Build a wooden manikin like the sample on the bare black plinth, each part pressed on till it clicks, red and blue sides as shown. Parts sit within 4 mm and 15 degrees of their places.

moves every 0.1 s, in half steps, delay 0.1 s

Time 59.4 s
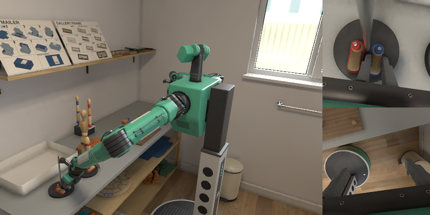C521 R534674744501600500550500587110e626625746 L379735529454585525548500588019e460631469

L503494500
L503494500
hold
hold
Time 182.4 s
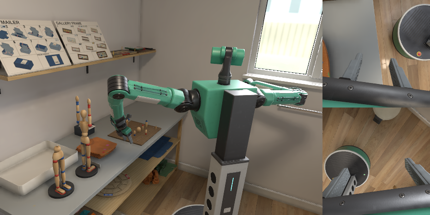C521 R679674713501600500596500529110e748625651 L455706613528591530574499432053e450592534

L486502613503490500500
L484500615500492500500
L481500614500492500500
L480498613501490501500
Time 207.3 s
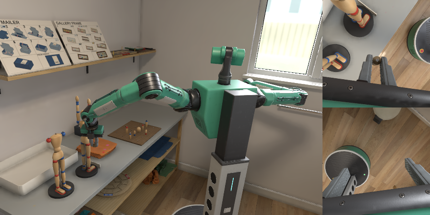C521 R679674713500600500596500529110e748625651 L417679545501596528600500498016e489578500

L420432462517496500500e483532494
L420432464518498501500e475534500
L420430464518498501500e467536507
L418430466520498500500e459550510
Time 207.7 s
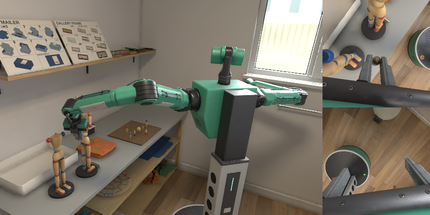C521 R679674713500600500596500529110e748625651 L397662536500591542600500500016e486585499

L418432469520496500500e449562514
L421440469520498500500e442566524
L429454474518498501500e439560532
L445478481516498501500e445544535
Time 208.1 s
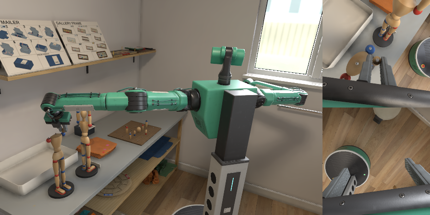C521 R679674713500600500596500529110e748625651 L383650530500585553600499501016e475597502

L462500487511498500500
L482506493
L494502497
hold
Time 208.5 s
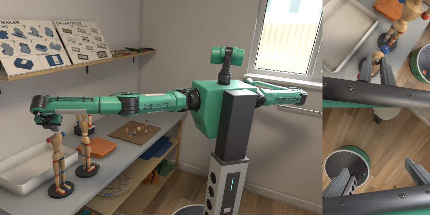C521 R679674713501600500596500529110e748625651 L374648527499580560600500502016e466604509

hold
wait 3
L503498500
hold
hold
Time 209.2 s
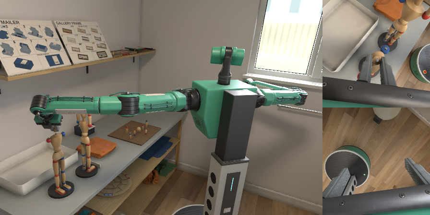C521 R679674713501600500596500529110e748625651 L374648527499580560600500502016e465604509

hold
L501504499501500499500
L501508499503500497500
L501510499
L501508499
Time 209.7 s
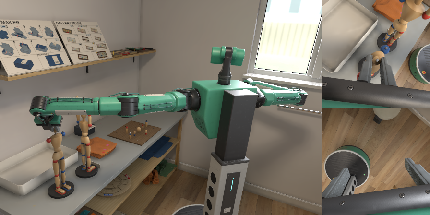C521 R679674713500600500596500529110e748625651 L374649527500579561600498502016e465605509

L503506500
L503508500
L503510500
L501514501
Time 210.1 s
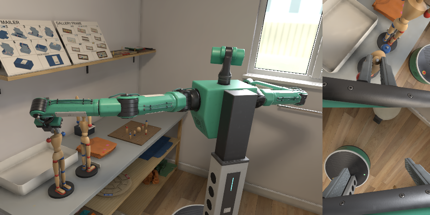C521 R679674713501600500596500529110e748625651 L374651527500579561600498502016e465606509

L503516503
L501522504
L501522504
hold
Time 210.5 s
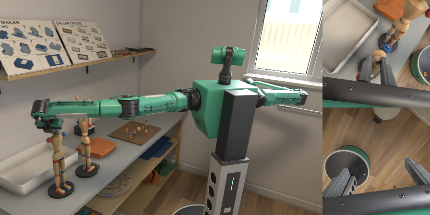C521 R680674713500600500596500529110e748625651 L374653527499578562600499503016e465607509

L500504500
L501490496
L503488497
hold
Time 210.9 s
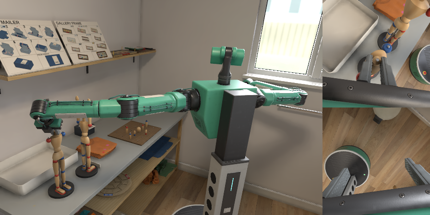C521 R679674713501600500596499529110e748625651 L373653527500579561600498502016e465607509

hold
L504488499
L504488499501500499500
hold
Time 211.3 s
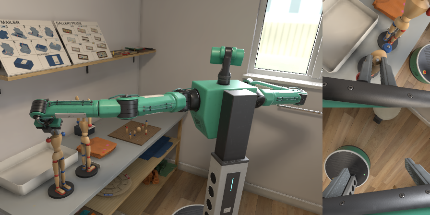C521 R679673713501600500596499529110e748625651 L373653527500580561600498502016e465607509

hold
L504492499
L504496499501500501511
L503498500
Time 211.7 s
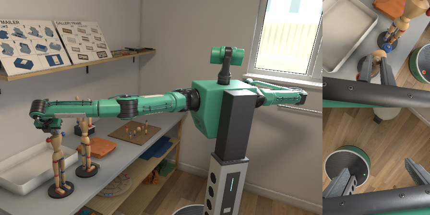C521 R679673713501600500596500529110e748625651 L373653527501580561600498502016e465607509

hold
hold
L501498496
L503478483
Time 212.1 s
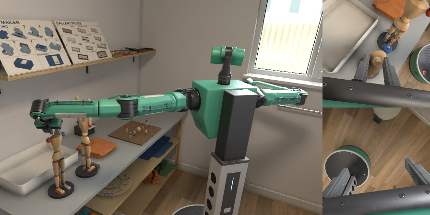C521 R679674713501600500596500529110e748625651 L373653527500579561600498502027e464607509

L507458470499502504500
L533454476493508504500e527460482
L562462492486516503500
L588488514479522501500
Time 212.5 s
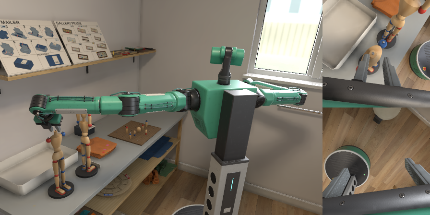C521 R679673713501600500596499529110e748625651 L377646523501581558600500498027e466603508

L599514531476526501500
L602534540475526503500e575458459
L597542544475524506521e569458468
L593546546475522506500e561462476
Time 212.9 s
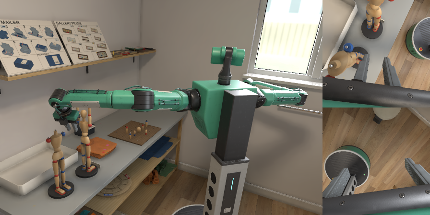C521 R679674713501600500596500529110e748625651 L397650529508591541598500481027e482593498

L593548548476522507500e551466483
L590552548477518506500e542464492
L586552550476516507500
L582552554476512507500
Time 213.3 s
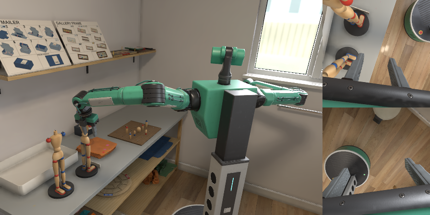C521 R679674713501600500596500529110e748625651 L416660540508597523594500467048e494585494

L579552557477508508500
L573554560477500508500
L566556564477494508500
L559556574480488508500
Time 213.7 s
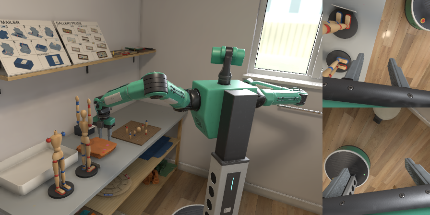C521 R679674713500600500596500529110e748625651 L430670551503600507593500463048e496576497

L551552582483482506500
L541548592489478503500
L532542598493476501500
L525538602497478500500
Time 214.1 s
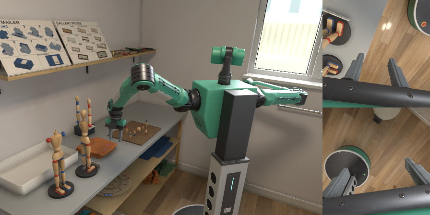C521 R679674713500600500596500529110e748625651 L442683571498600493597500477048e481571510

L521534606500480500500
L518530609506484500500
L517526608508488500500e429566548
L517524610510492499500e433570546
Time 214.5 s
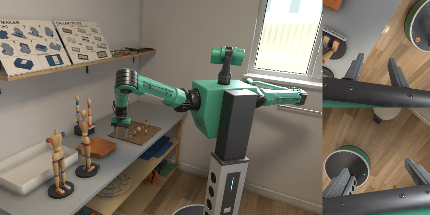C521 R679674713500600500596500529110e748625651 L446690594499600493599500490048e463579522

L518522612513494499500e438574556
L518522612513496499500e442576561
L518520615513498499500e446580562
L517520613514500500500
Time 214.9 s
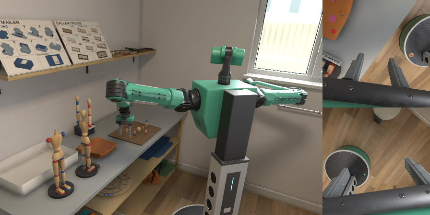C521 R679674713500600500596500529110e748625651 L449695618501600501600499494048e449595534

L518520612514500500500
L518520612514502500500
L519520613516502499500
L519520613516504499500
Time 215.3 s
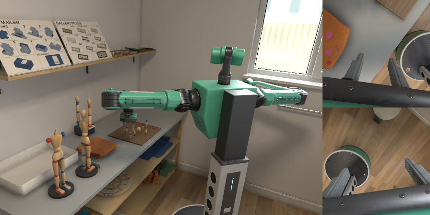C521 R679674713501600500596500529110e748625651 L452699639501600509600500493048e440612548

L519520613517504500500
L519520613517504500500
L518520612516506499500
L519522610516506499500
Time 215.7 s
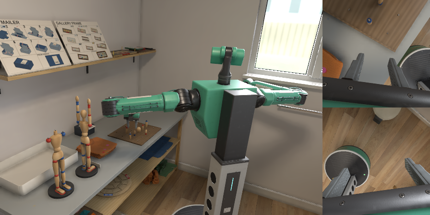C521 R679674713501600500596500529110e748625651 L457704667502598521599500490048e437629564

L519524610516506499500e505560582
L519526610516506499500
L518530612517506500500
L517534605516506499500
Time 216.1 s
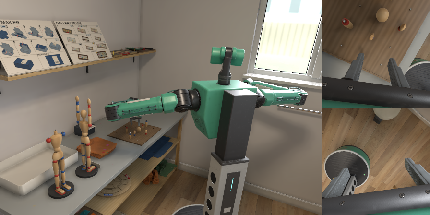C521 R679674713501600500596500529110e748625651 L461710691505595531599499485048e438642582

L517538596516506499500
L512540575511504500500
L507538550508504500500
L504524524
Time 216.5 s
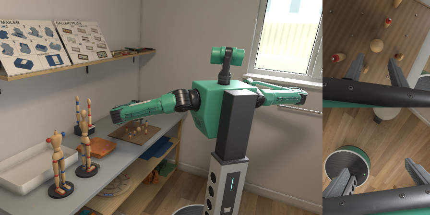C521 R679674713500600500596500529110e748625651 L464718709507592539598500482048e442653597

L500508506
hold
hold
hold
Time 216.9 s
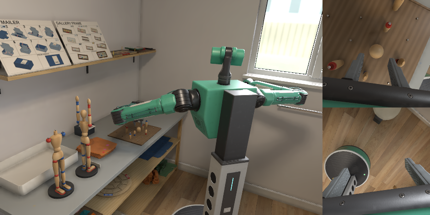C521 R679674713500600500596500529110e748624651 L464720712508591540598500481048e444655599

hold
L501526507
L506552517
L508556520
L506542517
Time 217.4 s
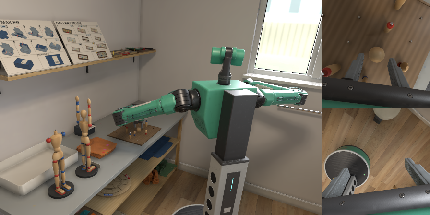C521 R679674713500600500596500529110e748625651 L465727714508591540598500481048e446658601

L504530510
L503522506e508506517
L501512504
hold
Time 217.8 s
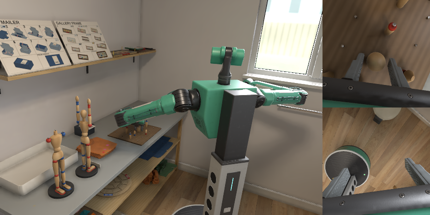C521 R679674713500600500596500529110e748624651 L465734717508591540598500481048e448662605

hold
L500498497500500500460
L500498497500500500460
L500498497500500500465
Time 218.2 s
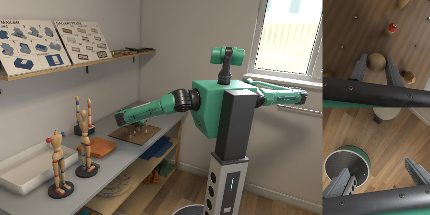C521 R679674713500600500596500529110e748624651 L465734717508591540598500481034e448662606

hold
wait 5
L500482497
L499464496500498500500
L497452480497496500500
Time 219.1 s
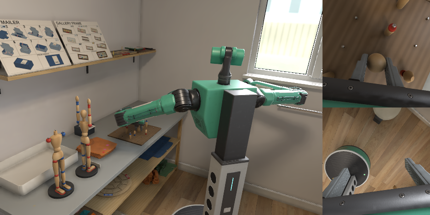C521 R679674713500600500596500529110e748624651 L465732717508591540598500481033e448661605

L494448460493494501500
L492444432487490501500
L489444409484486501500
L486450395484484501500
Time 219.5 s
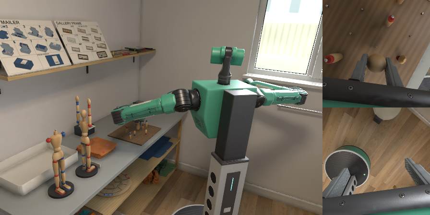C521 R679674713500600500596500529110e748624651 L464721707504594535599500487033e444655599

L485454388483482500500
L486458384480482500500
L486462384480482500500
L486466384482482499500
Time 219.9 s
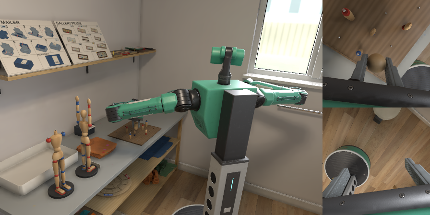C521 R679674713500600500596500529110e748624651 L461712683500597523600500500033e438645584

L486466381482482499500
L486468381483484497500
L486470381483484497500
L485470383483482497500
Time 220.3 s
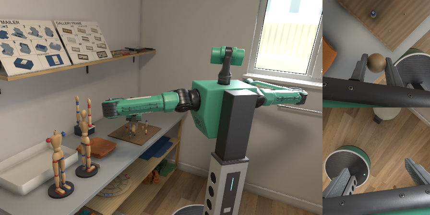C521 R679674713500600500596500529110e748624651 L458705659498599512599500512033e436632567

L486472381483482497500
L485472383484484496500
L485472380484484496500e527422425
L485474383486484494500e533420428
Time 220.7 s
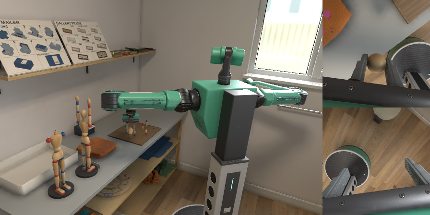C521 R679674713500600500596500529110e748625651 L455699635500600500597500524033e439615551

L485476383487484496500e540418429
L481476381489486497500e548416429
L482478383490488496500
L479478385492488497500
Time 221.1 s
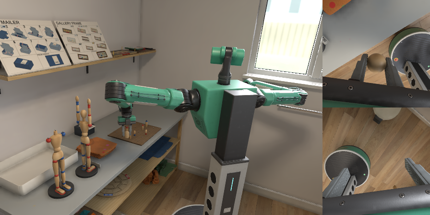C521 R679674713500600500596500529110e748625651 L452694610503600492594500535033e448597535

L478480384493488499500
L473482385496490499500
L471482388499492499500e569446442
L466482390503496500500e574458441
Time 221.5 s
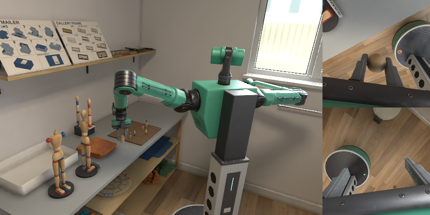C521 R679674713500600500596500529110e748625651 L448691589505599489591500542033e461581523

L461482390506498503500
L452482395508502506500
L447478401513506507500
L438472409517510509500e572506442
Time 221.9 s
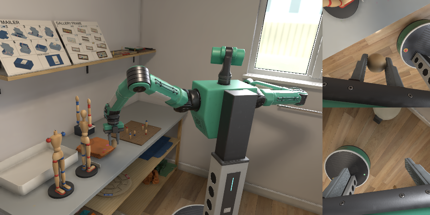C521 R679674713500600500596500529110e748625651 L438687564503600495591499542033e477574511

L428466416518514510500e565526441
L422456428520520509500e554540446
L418448435521522507500
L417440447520524506500
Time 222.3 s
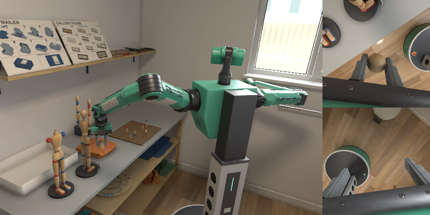C521 R679674713500600500596500529110e748625651 L423679548498600509595499532033e490579499

L417432456517526506500
L420428462516526504500
L420426464516526504500
L421426469516526501500
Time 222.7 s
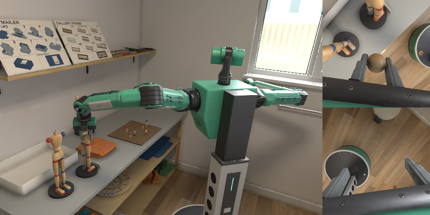C521 R679674713500600500596500529110e748625651 L406665538498597523599499513033e492588495

L421424469514526500500
L419424470513526501500
L419426473511526500500
L424434477510526499500
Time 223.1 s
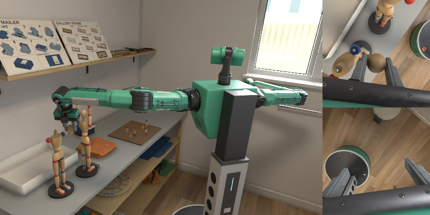C521 R679674713500600500596500529110e748625651 L391651532502594533600500496033e481594499

L432446480510524499500
L446472483507518499500
L463498489504512499500
L480506494
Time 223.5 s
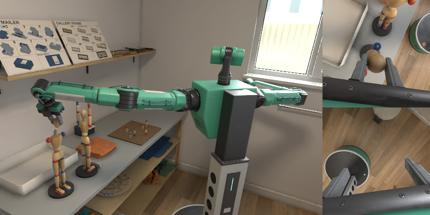C521 R679674713500600500596500529110e748625651 L377640528509591540598500479033e464598512

L494502497499502501500
hold
hold
hold
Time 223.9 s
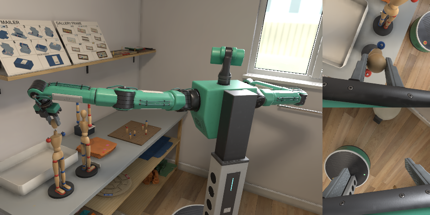C521 R679674713501600500596500529110e748626651 L374641527510591540597500476033e460599516

hold
L501504499
L503508497
L503508497
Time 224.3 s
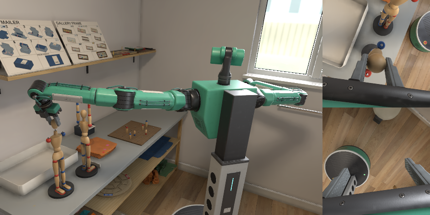C521 R679674713501600500596500529110e748626651 L374641527510591539597500476033e460599516

L503506497
L501506499
L501508499
L503510500e501498499
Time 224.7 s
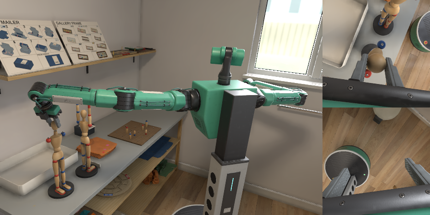C521 R679674713501600500596500529110e748626651 L374643527510591539597500476033e460600516

L503514500
L503516500
L503522503
L501524501
